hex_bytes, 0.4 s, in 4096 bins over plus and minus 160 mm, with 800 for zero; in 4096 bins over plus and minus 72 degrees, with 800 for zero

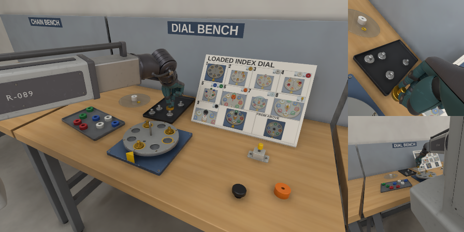R -26 381 770, 0 100 1, 24 -1 97, 0, tips 15 41 121, 24 61 123, 6 49 121, -8 28 64, -16 31 56. Base. Camera 494, -1 50 87, 100 3 0

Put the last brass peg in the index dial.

71F3387D7808806772FEC80F8088088008008007FD7EC7FC800800800800800800800800800
